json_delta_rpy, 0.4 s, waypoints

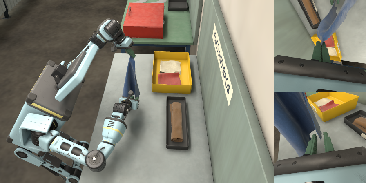R 547 102 142, 28 88 -38, 95 -30 0, 19. L 535 173 411, 49 9 -87, -73 58 -35, 2. Base. Camera 706 -1137 1276, -9 75 -65, 100 9 -3

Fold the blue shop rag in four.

{"right": {"position": {"x": 0.0, "y": -0.4, "z": 0.1}, "rotation": {"roll": 0.0, "pitch": -0.1, "yaw": -0.1}, "grip": 0.11}, "left": {"position": {"x": 0.0, "y": 0.0, "z": 0.1}, "grip": 0.00}, "base": {"forward": 0.0, "left": -0.3, "turn_left": 0.0}}
